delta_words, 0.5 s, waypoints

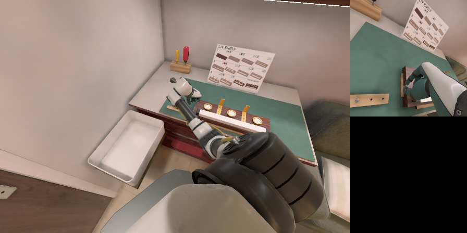R 107 605 588, -1 100 1, 74 0 67, 0, tips 15 36 125, 16 57 125, 6 44 73, -10 40 64, -21 39 58. Base. Head -38 52. Camera 711, 0 79 61, 100 0 0

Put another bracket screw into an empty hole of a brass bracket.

R right 152 down 1 near 33 cw 27t500503499i500498500m500500500r500500500l500500500 B500500500 E500500
